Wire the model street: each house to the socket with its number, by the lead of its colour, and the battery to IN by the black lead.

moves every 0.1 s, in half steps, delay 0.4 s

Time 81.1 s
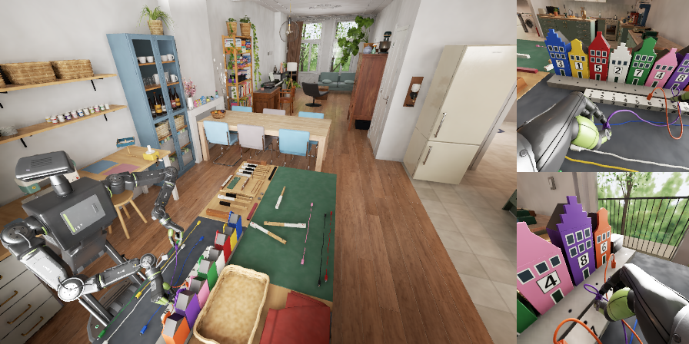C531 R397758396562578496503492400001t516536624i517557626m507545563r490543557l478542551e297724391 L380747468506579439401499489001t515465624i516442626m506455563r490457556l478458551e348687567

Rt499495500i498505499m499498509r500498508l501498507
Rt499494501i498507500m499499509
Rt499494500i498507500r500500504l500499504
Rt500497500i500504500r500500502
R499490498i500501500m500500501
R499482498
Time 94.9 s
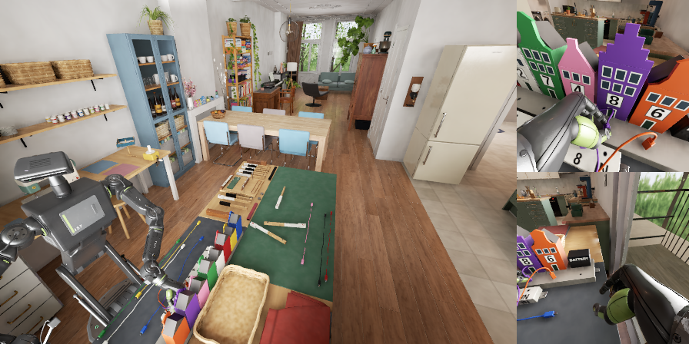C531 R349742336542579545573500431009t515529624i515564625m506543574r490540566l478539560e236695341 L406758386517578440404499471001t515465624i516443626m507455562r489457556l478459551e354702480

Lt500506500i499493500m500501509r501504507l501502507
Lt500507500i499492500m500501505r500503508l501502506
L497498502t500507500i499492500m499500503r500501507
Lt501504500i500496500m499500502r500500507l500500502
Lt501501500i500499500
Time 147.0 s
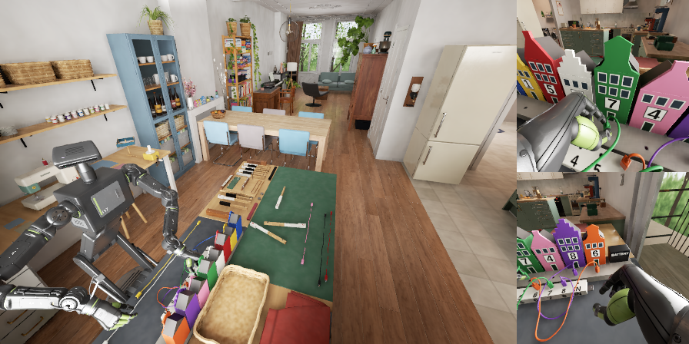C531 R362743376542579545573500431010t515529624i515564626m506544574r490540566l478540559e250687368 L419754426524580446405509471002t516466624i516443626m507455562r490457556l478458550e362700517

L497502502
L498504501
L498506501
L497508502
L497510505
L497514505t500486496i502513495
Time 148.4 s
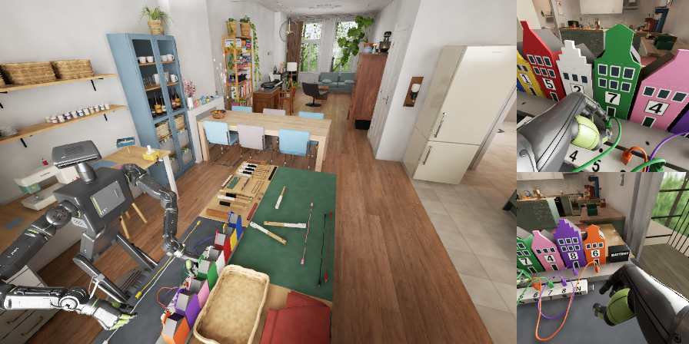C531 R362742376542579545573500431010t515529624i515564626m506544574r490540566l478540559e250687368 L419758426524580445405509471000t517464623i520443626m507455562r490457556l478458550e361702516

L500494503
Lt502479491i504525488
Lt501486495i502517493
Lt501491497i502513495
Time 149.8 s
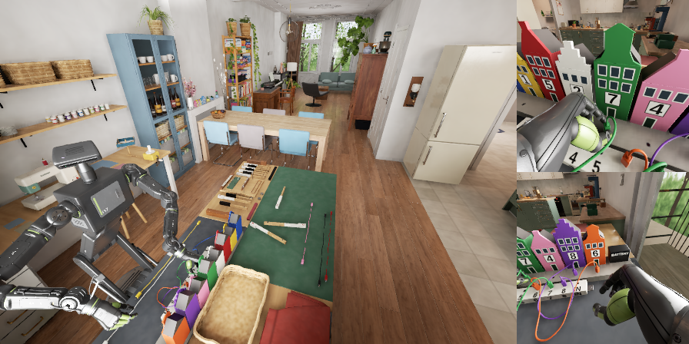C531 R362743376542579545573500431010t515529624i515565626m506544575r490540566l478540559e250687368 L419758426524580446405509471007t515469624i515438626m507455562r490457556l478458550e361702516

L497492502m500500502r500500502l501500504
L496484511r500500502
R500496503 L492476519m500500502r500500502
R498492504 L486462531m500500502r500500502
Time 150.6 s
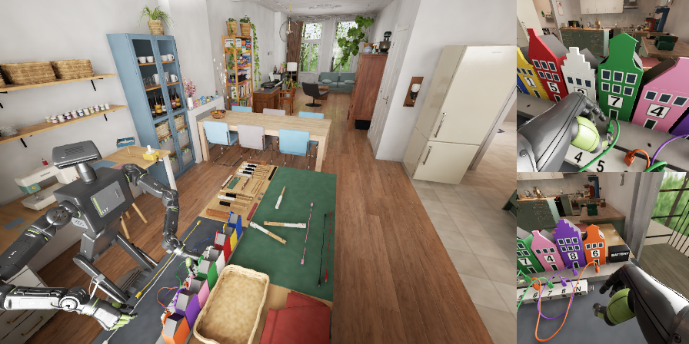C531 R362742376542579545573500431010t515529624i515565626m506544575r490540566l478540559e250687368 L418754428524580446405509471012t515472625i515434625m506457571r490459564l479461560e363701519

R490492536469492519500 L473474595536512500500
R489498544461490525500 L474488602546514500500e517456558
R487504548458490528500 L475500607551514500500e514452550
R486506550454490529500 L473504608554516501500
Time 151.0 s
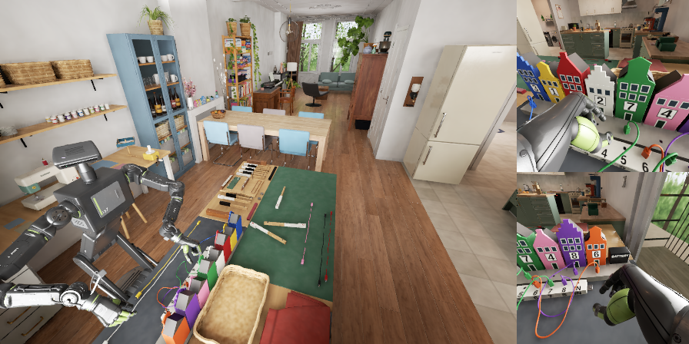C531 R361740377538583540574499432010t515529624i515565626m506544575r490540566l478540559e250686367 L413744442523584451404510474011t515472625i515434625m506457573r490460566l479461560e370695533

R484508551452490530500 L473506608557516501500
R483508552454490532500 L473506608557516501500
R483510552454490532500 L473508608557516501500e502468532
R485512552455490530500 L473510608556516499500e501466527
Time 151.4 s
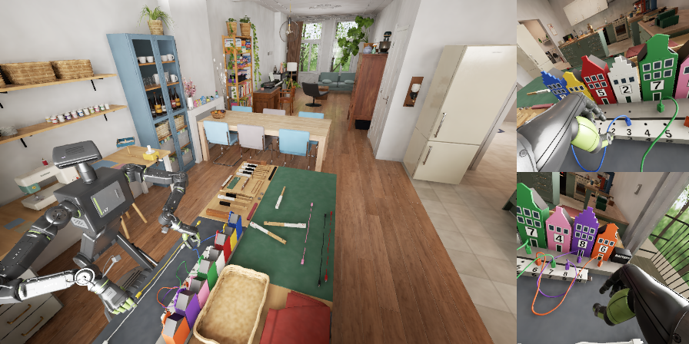C531 R358741386520597516579494439010t515529624i515565626m506544575r490540566l478540559e255689368 L407742464519596479402517488011t515472625i515434625m506457574r490460566l479461560e373686546

R485512552455490530500 L473510608556516499500
R483512552454490532500 L473510608557514501500
R481510550454490529500 L474508602554514501500
R485510540465492523500e566518535 L478508581541512501500
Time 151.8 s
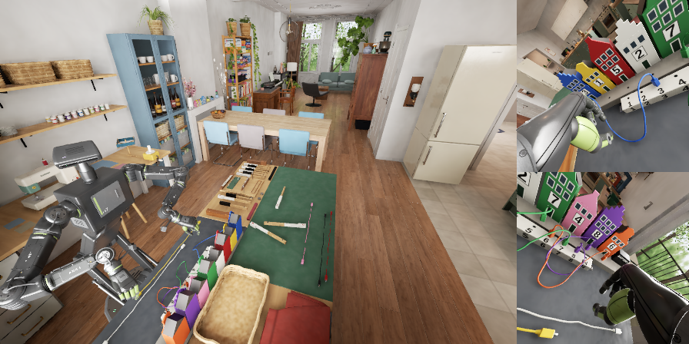C531 R354743395499598482585491449010t515529624i515565626m506544575r490540566l478540559e269698370 L401744488518597517402517506011t515472625i515434625m506457574r490460566l479461560e374679555

R493508533475494517500e562486520 L485506558530508499500
R494506528480494513500e575436507 L488504546526506500500
R493506523482496512500e589402509 L488506546524506501500
R491514520480496513500e595398527 L487514551524506501500
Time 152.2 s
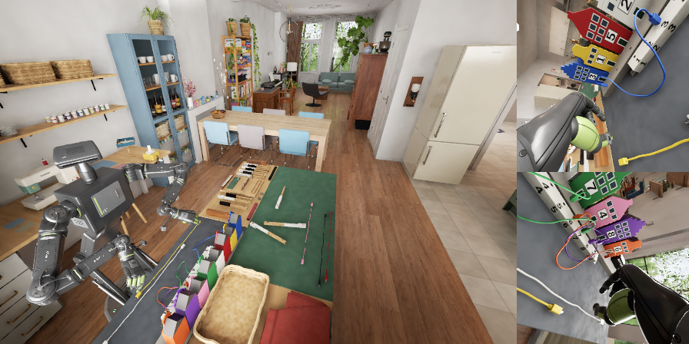C531 R350746404483585450591494458010t515529624i515565626m506544575r490540566l478540559e286706378 L396745511521584551403511523011t515472625i515434625m506457574r490460566l479461560e374675561

R489528524475496517500e595426550 L485526558527508499500
R491538520476496514500e577462556 L484538551526508500500
R493542513485498510500e543502542 L489544534517504499500
R495540507494500505500e517518522 L494538515509502498500
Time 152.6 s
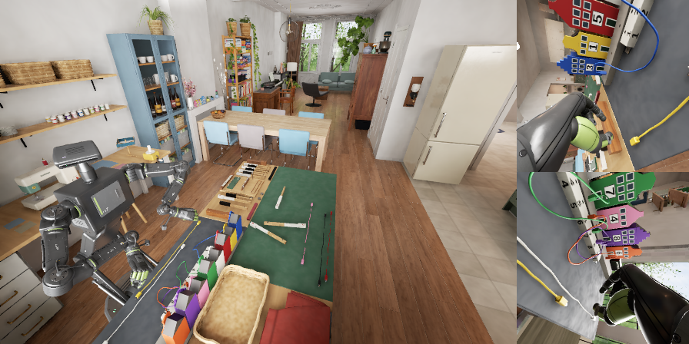C531 R349748409477574437593497463010t515529624i515565626m506544575r490540566l478540559e302695381 L393746522523573564404505529011t515472625i515434625m506457574r490460566l479461560e373674563

R496532501e503524510 L495530504503500500500
R497518500e500512503 L499516498
R497508500 L497506500
hold
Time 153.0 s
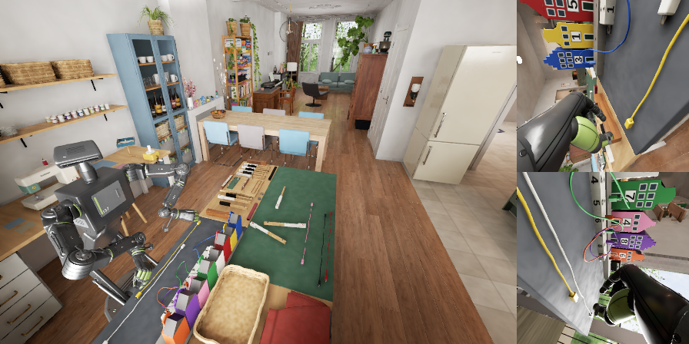C531 R347756412473562426594500465010t515529624i515565626m506544575r490540566l478540559e318686392 L391755532527562574406500534011t515472625i515434625m506457574r490460566l479461560e373677564

hold
hold
hold
hold
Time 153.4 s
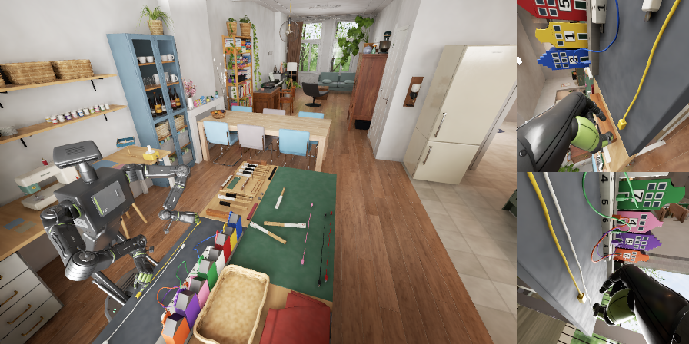C531 R347759412472562426594500465010t515529624i515565626m506544575r490540566l478540559e318689393 L391758532526562574406500534011t515472625i515434625m506457574r490460566l479461560e373680562

hold
R499498498 L499498498
R498498497
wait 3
R496506501 L498508501
R494518502500498500500 L501518504
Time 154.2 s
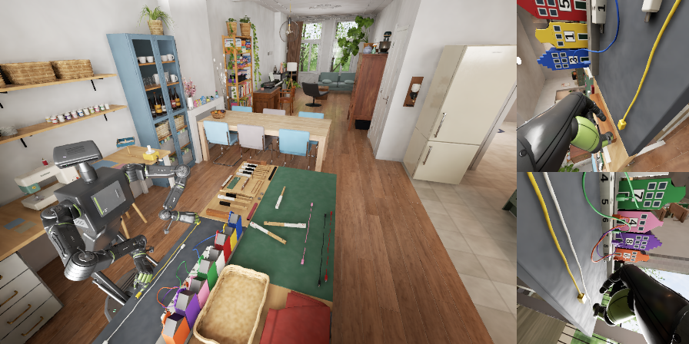C531 R346759412472562426594500465010t515529624i515565626m506544575r490540566l478540559e318689393 L391758532526562574406500534011t515472625i515434625m506457574r490460566l479461560e373681562

R493528501 L502528506
R491534502 L504534505e499516493
R493532501 L502532503e499518488
R496526501 L500524503e498516491
R498516501 L498516501e499510496
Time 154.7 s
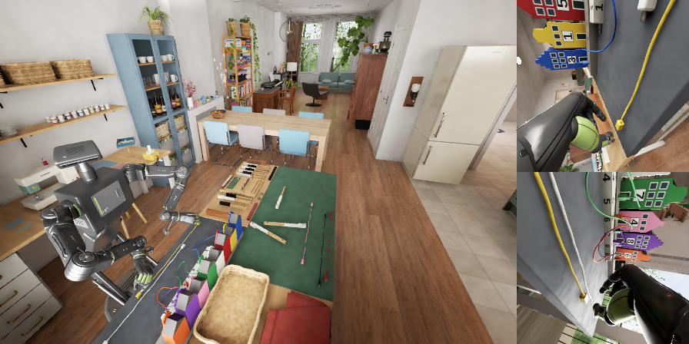C531 R346761412473562426594500466010t515529624i515565626m506544575r490540566l478540559e318690393 L391760532526562574406500534011t515472625i515434625m506457574r490460566l479461560e373682562

R498510501 L497510500
L497504500500498500500
Rt501499501 Lt501495499i500503500
Lt502490497i502508498m500500498r500499498l500500498
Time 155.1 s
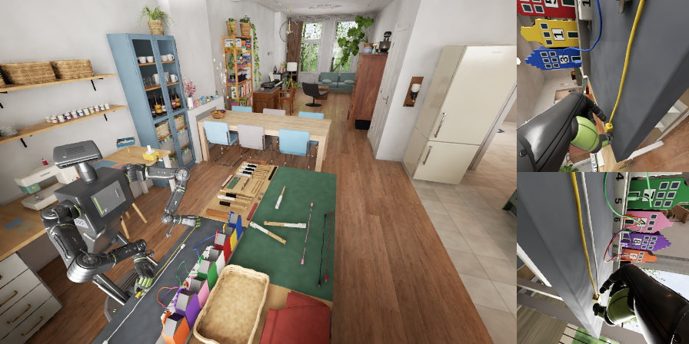C531 R345768412473562426594500466010t515529624i515565626m506544575r490540566l478540559e318695395 L392767533526562574406500534011t515472625i515434625m506457574r490460566l479461560e373686560

Lt502485496i502514496m500500497r500500497
R497502500 Lt502491498i502511497m500500497r500500497l501500497
Rt502499501 Lt501499500i501504499m500500497r500500497
Rt503499500 Lt500502501i500501500m500500497r500500497l501500498
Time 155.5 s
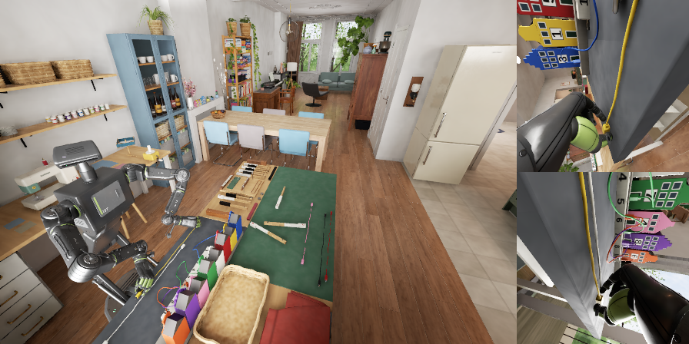C531 R345769412473561426594500466010t514529624i515565626m506544575r490540566l478540559e318696395 L392768533526561574406500533011t514471624i515434625m507457574r490460566l479461560e372687560

Lt500503501i500500501m500500497r500500497l500500498
Lm500499498r500499498
Lm500499500r499499500l500499499
Rt502505500i501495500 Lt501495499i501506498m500500502l500500501
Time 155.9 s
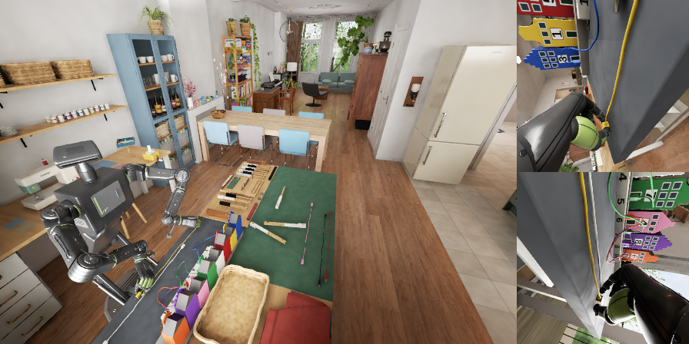C531 R345769412473561426594500466011t513529625i515565626m506544575r490540566l478540559e318696395 L392768533526561574406501533000t515463622i515438624m507457570r490460562l479461557e372687560

Lt502486496i503515495m500500501l500499500
Ri501494500 Lt503477491i504523490m500500498r500499498l500499499
Rt501505500i501493499 Li504523490l500499498
Rt501505500 Li505524490m500500497r500499497l500499498
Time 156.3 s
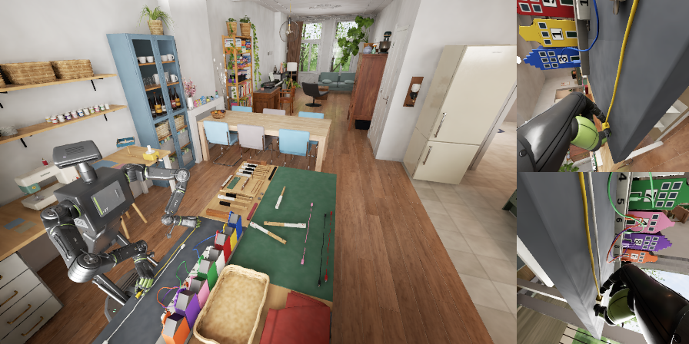C531 R345769412473561426594500466011t514529624i515565626m506544575r490540566l478540559e318696395 L392768533526561574406500533003t515465623i515438625m507456568r490459560l479460555e372687560

Rt502509497i502487496m500500499r500501499l501500500 Lm500500497l500499498
Rt503518493i504477491m500500497r500500497l501500498 Lr500499498
Rt504525489i506470487 Lm500499498l500500498
Rm500500497r500500497l501500497
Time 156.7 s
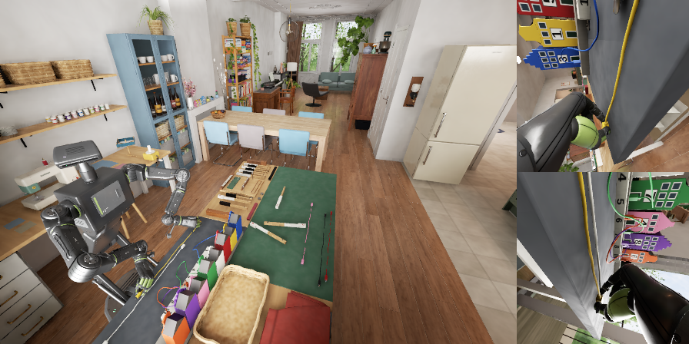C531 R345769412473561426594500466004t514534625i515562626m506544574r490540566l478540559e318695395 L392768533526561574406501533000t515461623i515439624m507456566r490458559l478459554e372687560

Rm500500497r500500497
Rm500500497r500500497l500500498
Rt503523490i505473487m500500497r500500497l500500498
Rt503521491i505474488m500500497l500500498
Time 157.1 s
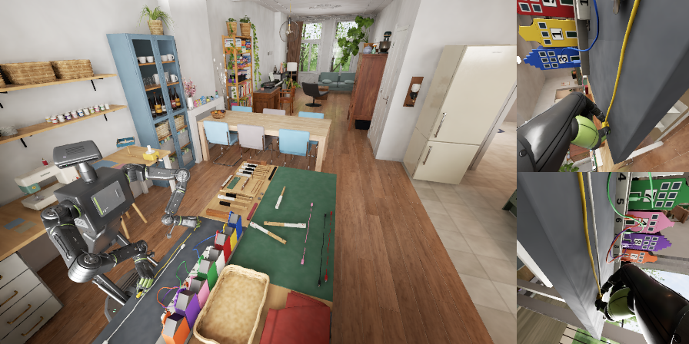C531 R345769412473561426594499466000t515538623i516559626m506544572r490540563l479540557e318695395 L392768533526561574406501533000t515461623i515439624m507455563r490457557l478458551e372687560

Rt503520492i505475489m500500497r500501497l500501498
Rt503519493i505476490m500500497l500501498
R495498504t502518493i504477491m500500497l500501498 L496496501
R497488505m500500497r499501499 L493488498
R501474512t503517493i504479491m500501498l500501499 L494472492498500501500t502483493i504520492r500499499
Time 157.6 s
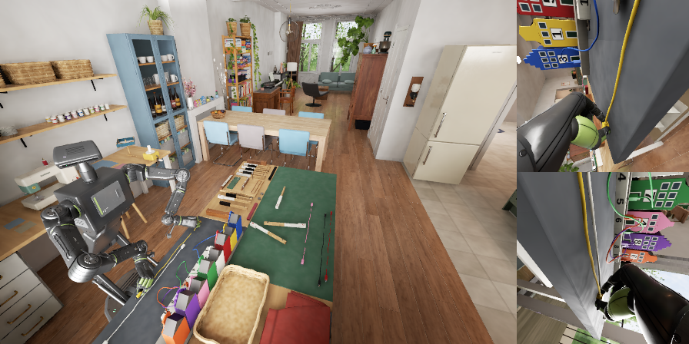C531 R345769412473561426594499466000t515538623i516559626m506544568r490540559l479540554e318695395 L392768533526561574406501533000t515461623i516439624m507455563r490457556l478458551e372687560

R506460521503500498500t504516494i499481492r500501499 L494456487496500501500t501491497i502512496
R518448529509504493500t506509497i496488495r500501499 L496448488490498500500t501494498i501509497
R531444536516506488500t506506498i497492497r500502499e515468506 L501448492481496502500e499462531
R546452545524510481500t506509498e524458514 L506456501470492504500e494462553
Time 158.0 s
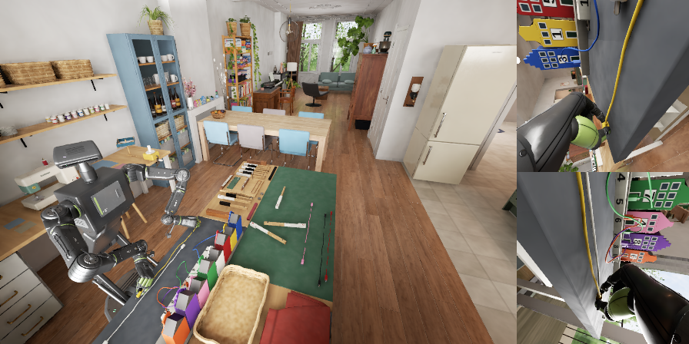C531 R345768412473561426594500466000t514537623i520558626m506544564r490541557l478541552e318695395 L391767532526562574406500533000t515461623i516440624m507455563r490457556l478458551e373686560

R558462551532514472500t503511497e526454517 L511468511460490504500t501492497e482468578
R565470553536516469500t502513496i502490497e520464515 L515478519454490506500e473478598
R568474553540516466500t501512496e510484510 L517480522449488507500e461482602
R568476553540516466500e505500506 L519482521447488507500e451486602
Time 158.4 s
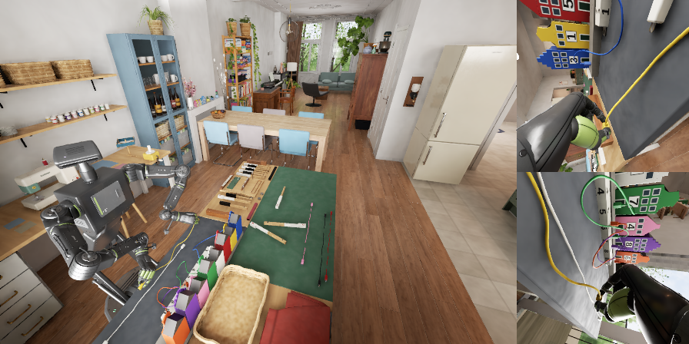C531 R349759418475568431593497464002t515535624i516558625m506545563r490542556l478542551e320690396 L391758530524568569405502532001t515463623i516440624m507455563r490457556l478458551e373680564

R567478552541516465500t500512496i501488496e503510508 L519484521448488505500
R567478552541516465500t501514496i502485495e503512508 L517484522449488507500
R567480552541516465500t501516495i503483494e506518513 L517484522449488507500
R567480552541516465500t501517494i503482493e504518512 L517484522448488505500
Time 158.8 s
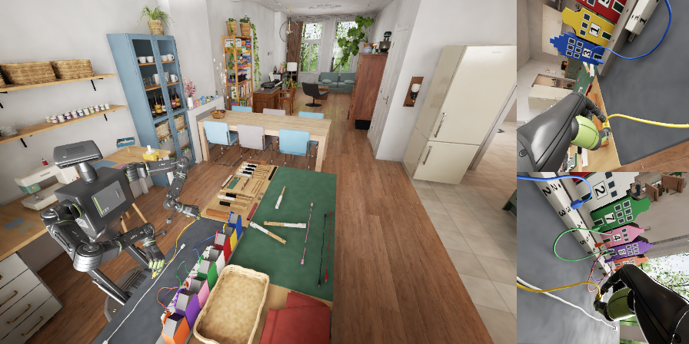C531 R364753431485587454587489451001t517536624i516559626m506545563r490543556l478542551e324683399 L394753532517588545403507522001t515463623i516440624m507455563r490457556l478458551e367674583

R565482550541516465500e505524516 L517486522448488505500
R564482552540516466500e503538520 L517488522447488507500t502490497i501511497
R564484552540516466500t502515495i503484494e505540526 L516488520447490507500t502491498i501509498
R565484550538518465500t502514495i503485494e508532529 L516488520448490505500t502490497i501510497
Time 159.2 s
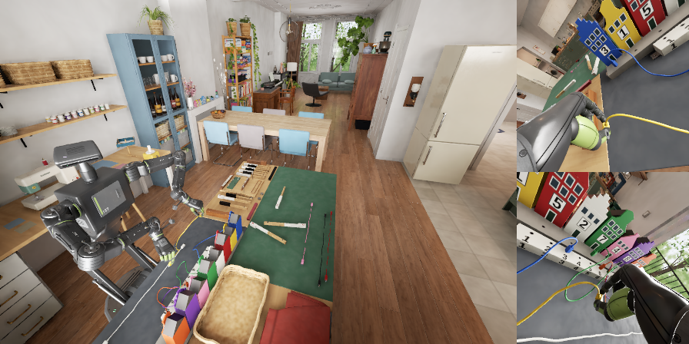C531 R380749444504599483576486437001t516536624i516559626m506545563r490543556l478542551e325686401 L398751536510599509401509510001t515463623i516440624m507455563r490457556l478458551e354673603

R568486551538516465500t501513495 L516488520451488506500t502491497i501509497
R572490545535514470500i502486495 L512490518458490505500i501510497
R574496533525510477500t501517494i502484494 L508492514467492503500t502490497
R570508521518506484500t502521492i503480492 L505494506477496503500
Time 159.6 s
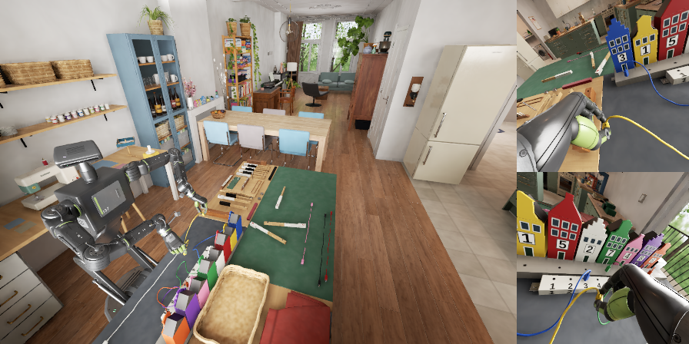C531 R395745457527595511564491424001t516536624i516558626m506545563r490543556l478542551e326692405 L402749540507596471400506498001t515463623i516440625m507455563r490457556l478458551e339674615

R559524510510504490500t503523491i504478491 L501496502488498501500
R540536502t503522491e510510535 L500496500494498499500
R519540498t503521491i504479491
R506534498t502520493i504478491 L497498500500500500500
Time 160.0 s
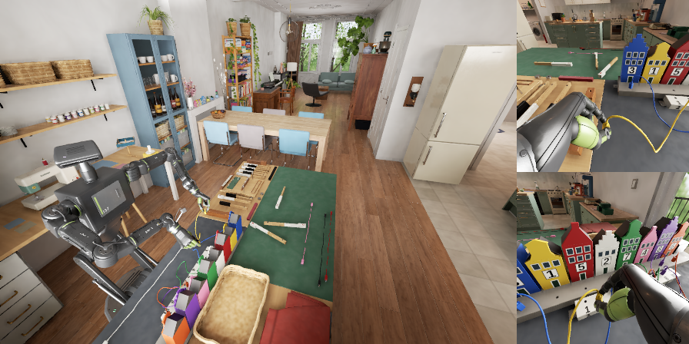C531 R412743468548582530554498416001t515536624i516558626m506545563r490543556l478542551e329698414 L405747543507582444401501489001t516463623i516440625m507455563r490457556l478458551e332675619

R499526498t502516495i503481493 L496498498
R497514500t502510497i501487496
Rt502508498i499490497
Rt502507498i501491497
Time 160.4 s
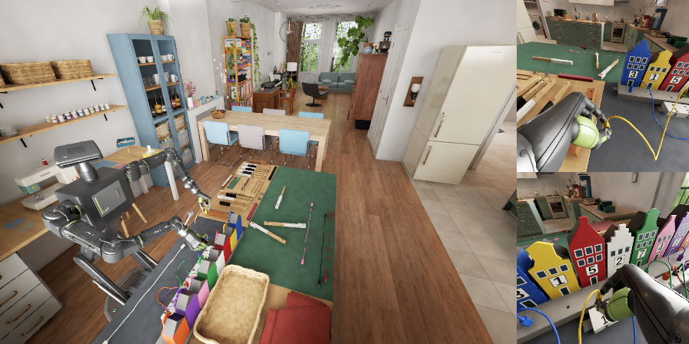C531 R422750469552579532553500415000t515536624i516558626m506545563r490543556l478542551e330701421 L406747543508578438401500488000t516463623i516440625m507455563r490457556l478458551e331675620

Rt502506499i501492498m500499502r500499501l501499501
Rt502505499i501493498m500499503r500499503l501499502
Rm500499503r500499503l501499503
Rt501507498m500500503r500499503
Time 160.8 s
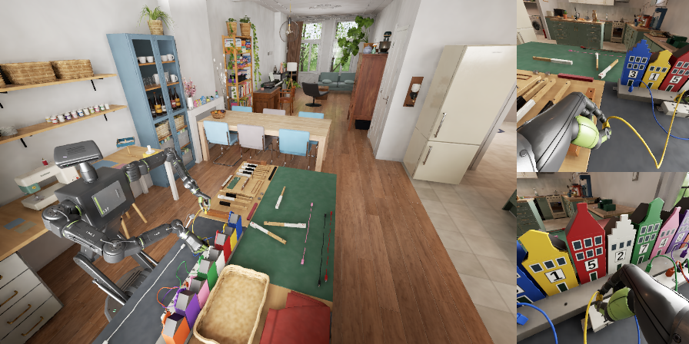C531 R422754470552579532553500415001t514535624i516558626m506545563r490543556l478542551e330704422 L406747543507579439401500488000t516463623i516440625m507455563r490457556l478458551e331675620

Rm500500502 Lt501491497
Rt501506499i501494499m500500502l500500501
Rt501505499i501495499r500500501l500499501
Rm500500502r500500502l500499502
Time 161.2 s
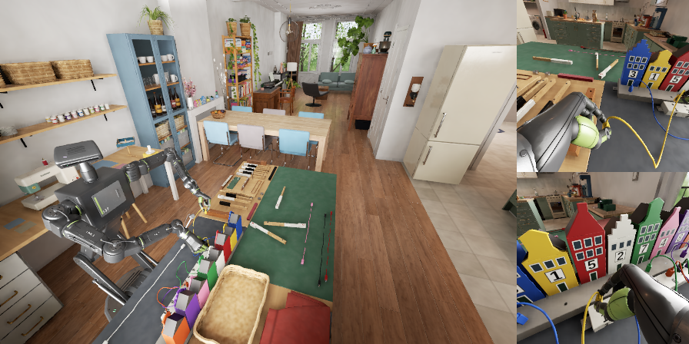C531 R422754470552579532553500415002t514534625i516558626m507544565r490542558l479541553e330703422 L406747543507579439401500488000t516463623i516440625m507455563r490457556l478458551e331675620

R498496497m500500502 L498498497
Rm500500502r500500502l500500502
Rm500500502
R496498498t501504499r500499502
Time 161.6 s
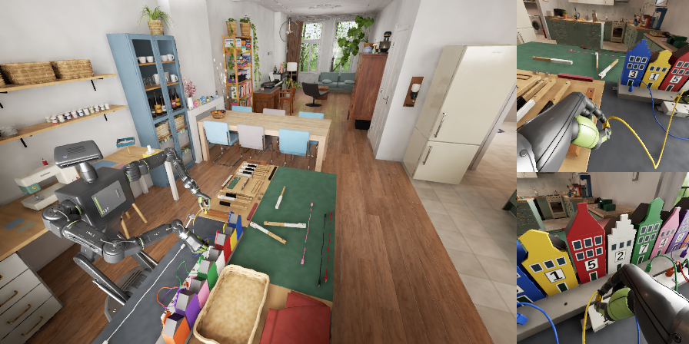C531 R422754470552579532553500415002t514534625i516558627m507544568r490541560l479540555e330703422 L406747543507579439401500488001t516463623i516440625m507455563r490457556l478458551e331675620

Rm500500502l501500501
Rt501506498i500494498
R497500500501500502500t502511497i502490497m500499500
R497504500502500503500t502515496i502486495m500500497r500500497l500500498
R496504498t502516495i502484494
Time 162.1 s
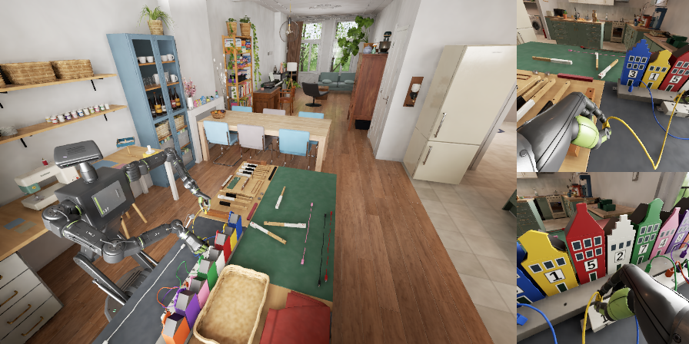C531 R422754469552579532553500415002t514534625i516558626m507544571r490541563l478540557e330703422 L406747543507579439401500488001t516463623i516440625m507455563r490457556l478458551e331675619

R496504498501500502500i502484494m500500497r500500497l501500498
R496502498501500502500m500500497r500500497l501501498 Lt500491497
Rm500500497l501501498
R497496500m500500497r500501497l500500498
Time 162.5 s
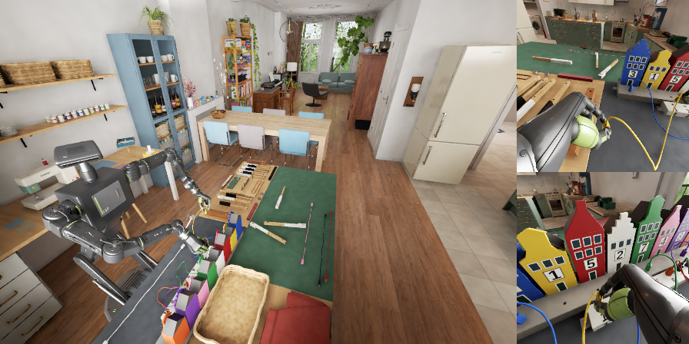C531 R422755469551579533552501415001t514535625i516557626m507544570r490540562l479540557e330704422 L406747543507579439401500488001t516463623i516440625m507455563r490457556l478458551e331675620

Rm500500497l500500498
hold
Rm500501498r499501498l500501498
hold
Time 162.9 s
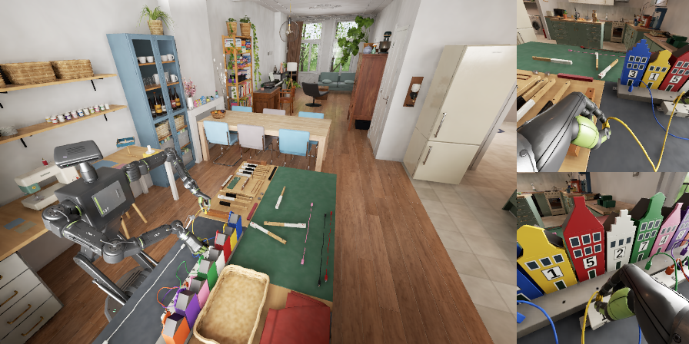C531 R422756469550580533552502415001t514535625i516557626m507544567r490540559l479540554e330704422 L406747543507579439401500488000t515463623i516440625m507455563r490457556l478458551e331675620

hold
Rm500500499r500502499l500501500
hold
R499500498
R499502498
R497504500
R497504500
R499506498
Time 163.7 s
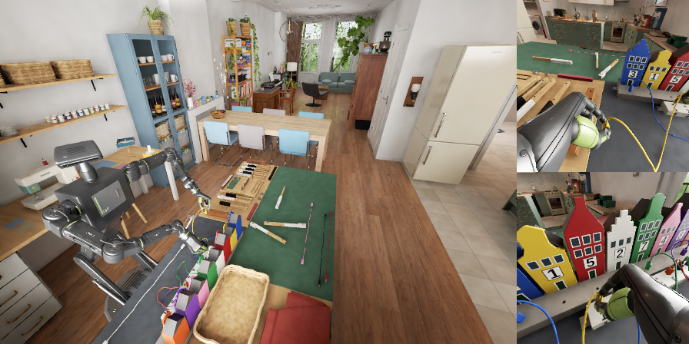C531 R422756469550580533552502415001t514535625i516557626m507545563r490543556l478542551e330704422 L406747543507579439401500488000t515463623i516440625m507455563r490457556l478458551e331675620

R499508498
R496512498t502517494i503482493
R494516499t503520493i504480492
R493520498t503523491i504477490
